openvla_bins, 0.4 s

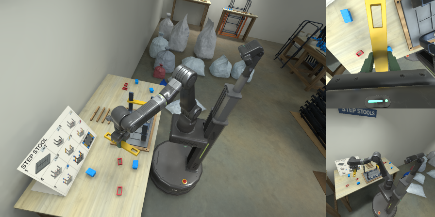R -231 193 926, -16 72 68, 46 -55 69, 33. Base. Camera 1047, 16 -71 -68

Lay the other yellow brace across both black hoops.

157 69 134 138 86 88 54 128 128 128
